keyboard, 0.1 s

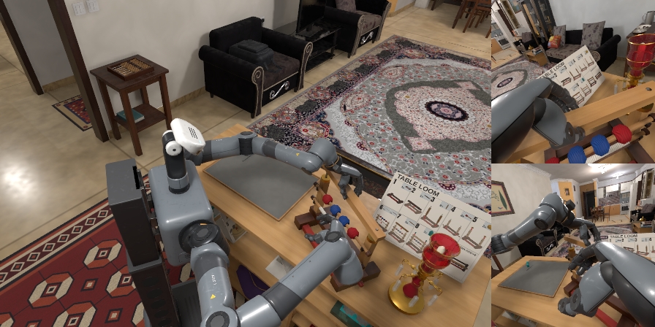R 243 844 642, -47 66 59, 66 -17 73, 55, tips 17 11 124, 27 82 124, 6 83 124, -13 40 66. L 413 881 830, 13 93 -35, -95 2 -32, 28, tips 17 -23 123, 25 -68 125, 6 -68 124, -14 -43 56. Base. Camera 1223, 1 66 75, 100 -2 0

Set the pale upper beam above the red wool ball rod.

R> x1 L> f2 x15 thumb 0 1 0 index 0 -1 0
